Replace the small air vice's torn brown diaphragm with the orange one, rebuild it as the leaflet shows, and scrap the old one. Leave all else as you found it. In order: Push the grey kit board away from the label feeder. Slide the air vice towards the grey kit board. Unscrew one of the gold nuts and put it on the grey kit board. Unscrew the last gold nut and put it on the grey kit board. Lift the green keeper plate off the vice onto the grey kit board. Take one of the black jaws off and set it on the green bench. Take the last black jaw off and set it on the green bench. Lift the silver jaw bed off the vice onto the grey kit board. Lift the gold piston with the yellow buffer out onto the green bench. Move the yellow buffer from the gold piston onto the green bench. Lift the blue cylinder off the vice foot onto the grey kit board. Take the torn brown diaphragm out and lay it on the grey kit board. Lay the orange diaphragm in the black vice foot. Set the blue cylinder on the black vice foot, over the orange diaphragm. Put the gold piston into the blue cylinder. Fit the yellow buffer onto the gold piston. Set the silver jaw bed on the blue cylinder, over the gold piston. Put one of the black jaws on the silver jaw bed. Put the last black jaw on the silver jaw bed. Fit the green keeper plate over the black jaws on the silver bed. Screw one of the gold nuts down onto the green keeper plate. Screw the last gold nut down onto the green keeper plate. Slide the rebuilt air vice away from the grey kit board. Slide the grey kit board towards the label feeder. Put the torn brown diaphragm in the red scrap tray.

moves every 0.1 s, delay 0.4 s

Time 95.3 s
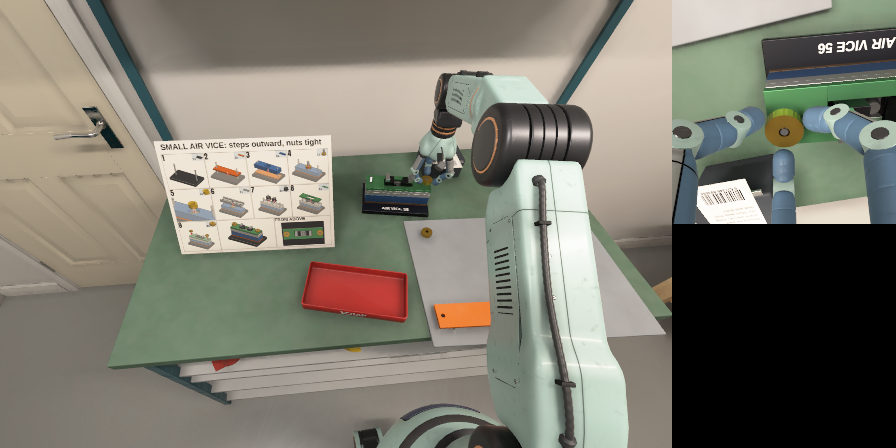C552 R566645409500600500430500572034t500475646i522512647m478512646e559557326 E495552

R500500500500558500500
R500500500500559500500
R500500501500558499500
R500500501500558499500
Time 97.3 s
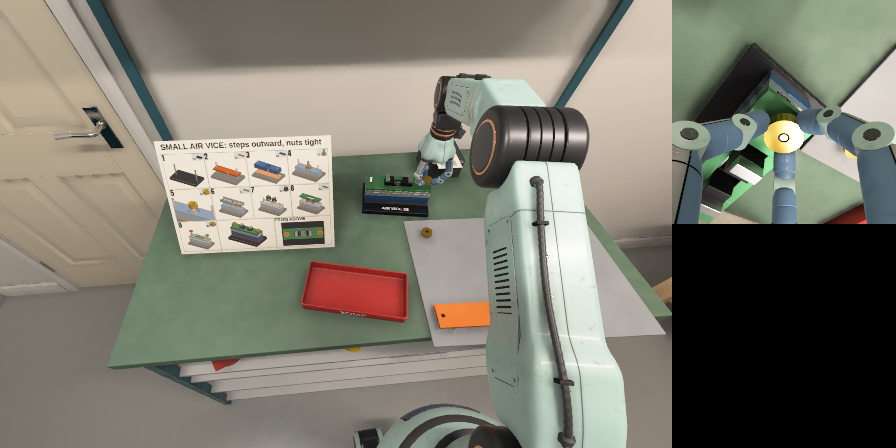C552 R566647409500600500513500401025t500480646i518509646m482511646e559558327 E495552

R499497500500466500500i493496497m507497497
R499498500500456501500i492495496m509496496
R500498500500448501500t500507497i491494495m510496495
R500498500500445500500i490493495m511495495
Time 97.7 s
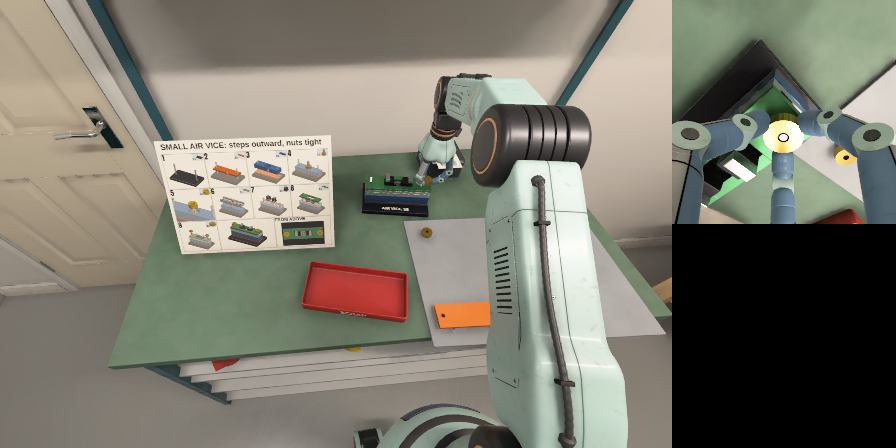C552 R566646409500600500530500405025t500480646i517510646m481509646e559558326 E495552

R500498499500445500500
R500498499500444501500
R500498500500444501500
R500498500500445500500
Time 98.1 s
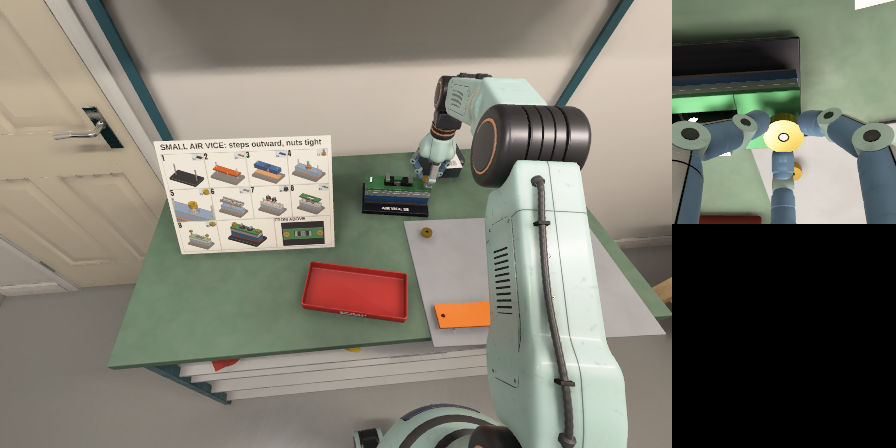C552 R566646409500600500585500447025t500480646i517510646m481510646e559558326 E495552

R500498499500445500500
R500498499500444500500
R501498500500444500500
R500498500499445501500
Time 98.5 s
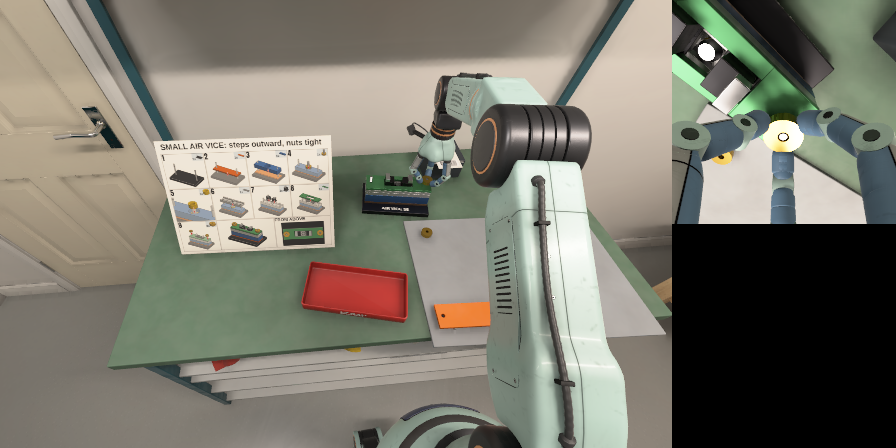C552 R566646409500600500596500529024t500480646i517510646m481510646e559558326 E495552

R500500500499444501500
R500501500500444500500
R500500500500444500500
R500500500500444500500
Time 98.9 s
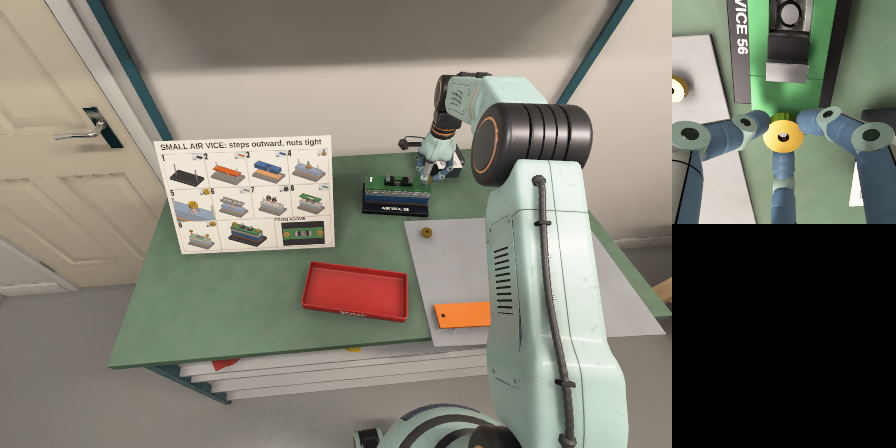C552 R566646409500600501541499591024t500480646i517509646m482510646e559557326 E495552

R500500500500445501500
R500499500500445501500
R501500500500444500500
R500500500500444500500
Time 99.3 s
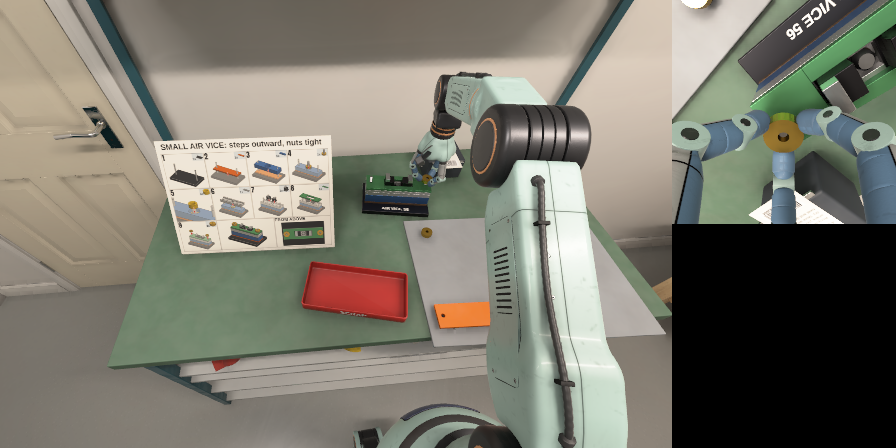C552 R566646409500600500458500591024t500480646i517509646m482510646e559558326 E495552

R500500500500448500500
R500500500500468500500
R500499500
Rt500506498i491496496m508496497
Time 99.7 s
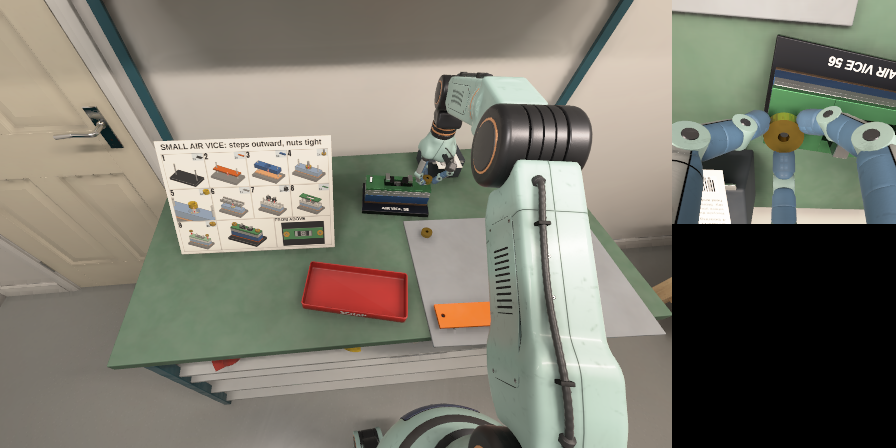C552 R566646409500600500404500529024t500480646i517509646m482510646e559558326 E495552

Rt500505498i493497496m506497497
R500499500
R500492500
R500485500i493496497
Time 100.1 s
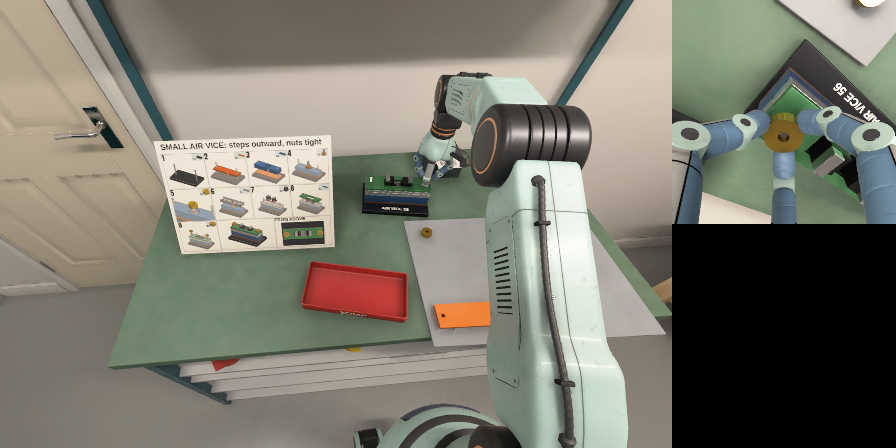C552 R566646409500600500401500490024t500480646i517509646m482510646e559558326 E495552

R500482500
R501482499500501500500i492496497m508496497
R507484494500510500500t500506497i491495496
R514487488500522500500t500507497i490494496m510495496
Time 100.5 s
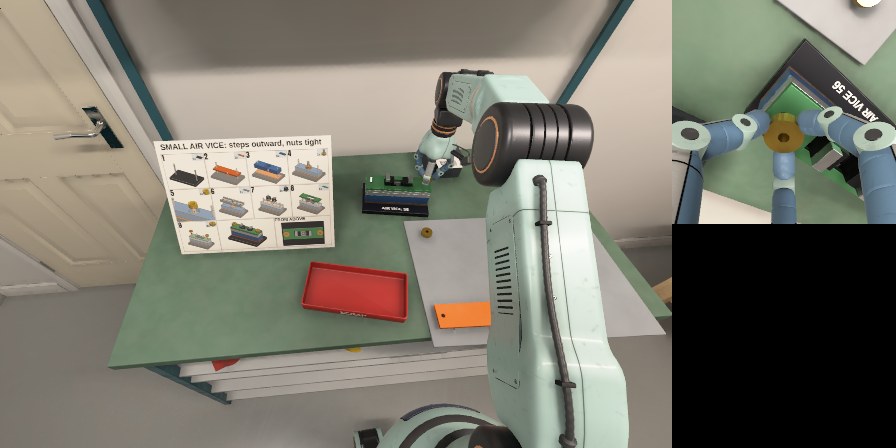C552 R566643409500600500400500490025t500480646i517510646m482510646e559557326 E495552

R522497479500535500500i489494495m510494495
R528507473499546500500t500507497
R532515470499551500500
R533520469500552499500m510495496
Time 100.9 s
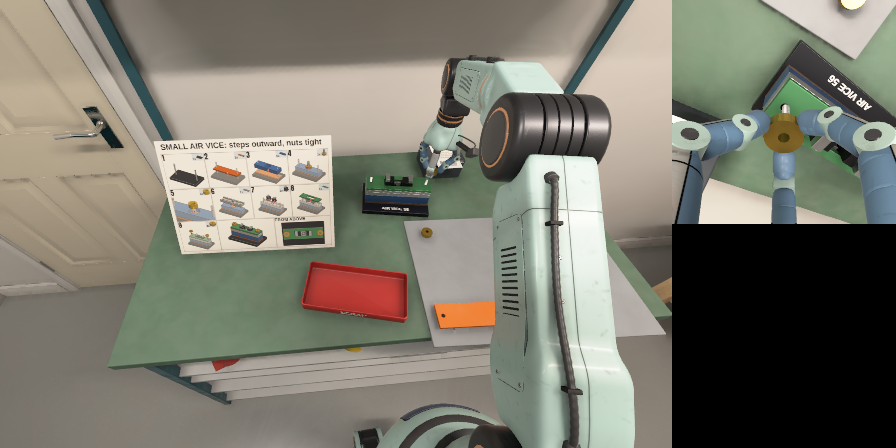C552 R568636407500600501400500501025t500480646i517510646m482510646e559553324 E495552

R532525470500551499500
R530529471499549500500
R528533474500545500500
R524536477500539499500
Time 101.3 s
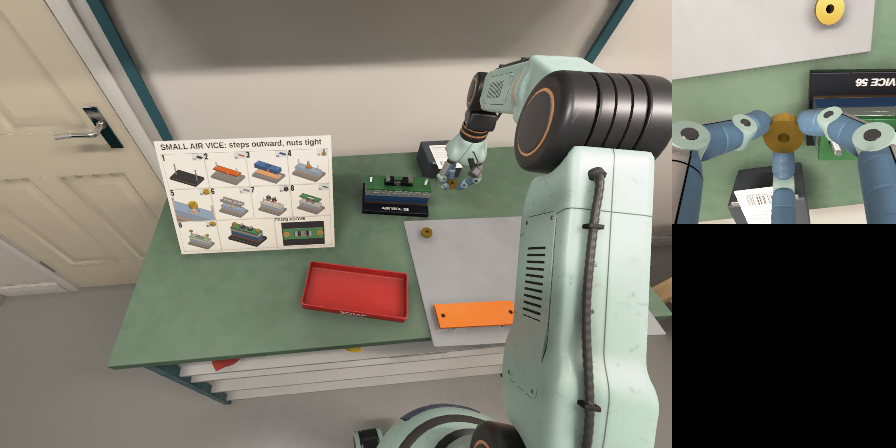C552 R581640395500600500424500565024t500480646i517510646m482510646e565544318 E495552

R517535484500527499500
R509531491500515500500
R504520496500507500500
R501509499t500505498i492496497m508496497
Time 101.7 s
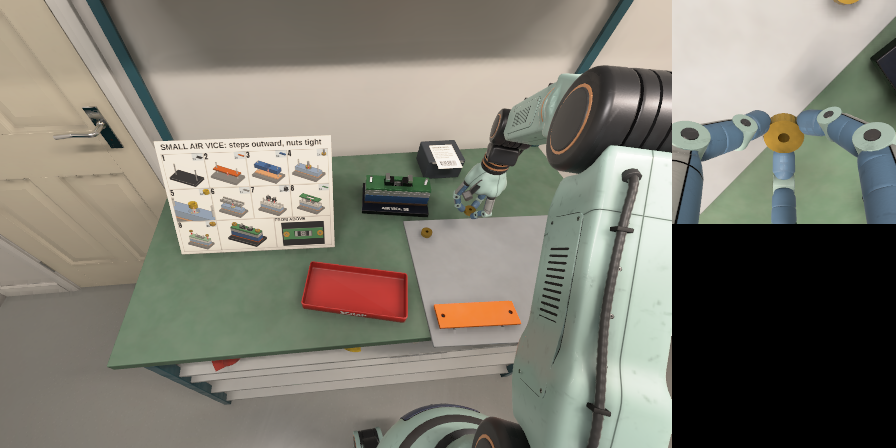C552 R593654383500600500486500599024t500480646i517510646m482510646e571542315 E495552

R500503500t500502499i497498499m503499499
Rt500499500i501500500m499500500
Rt500497500i503501500m497501500
R500500500t500495500i504502500m496502500
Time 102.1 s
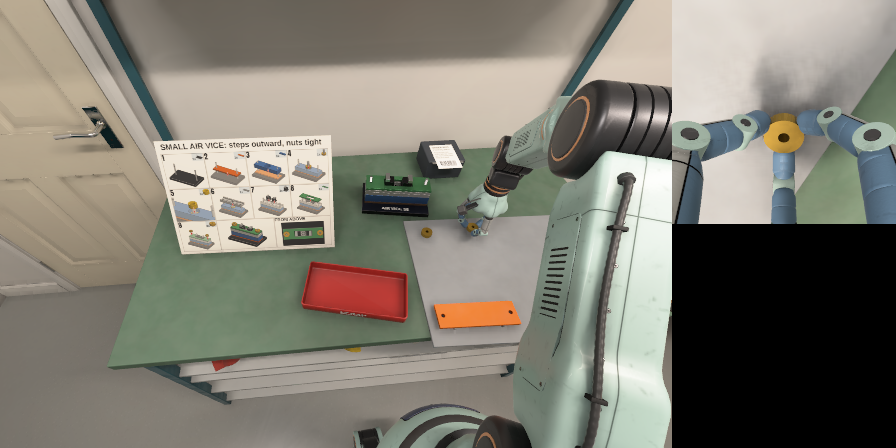C552 R597665380500600500507500600024t500480646i517510646m482510646e575547317 E495552

hold
Ri503502500
R500498500t500495500i506504500m495503500
R499490500t500483501i515509500m485509500
